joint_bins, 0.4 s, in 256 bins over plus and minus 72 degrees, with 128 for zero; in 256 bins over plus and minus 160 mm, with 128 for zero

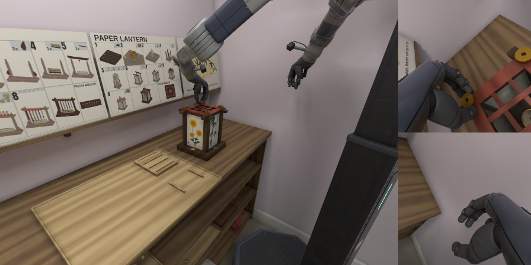R joints -97 75 139 131 -24 -33 -30, 303 -198 328, 0 0 -100, 83 -56 0, 34, tips 15 23 125, 24 71 126, 6 71 125, -10 40 67, -21 39 60. L joints 32 51 -70 45 87 -62 -77, 568 158 232, 0 0 -100, -26 97 0, 21, tips 15 -28 124, 24 -64 125, 6 -65 125, -10 -43 56, -22 -42 51. Torso joints 837. Base. Camera -256 693 498, 76 -49 -41, -53 -85 3

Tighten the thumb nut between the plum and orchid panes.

128 128 128 128 128 128 128 90 128 128 128 128 128 128 128 128 128 128 128 128 128 128 128 147 110 122 164 70 153 220 86 128 133 128 128 124 128 128 124 128 128 131 131 129 130 132 128 128 128 128
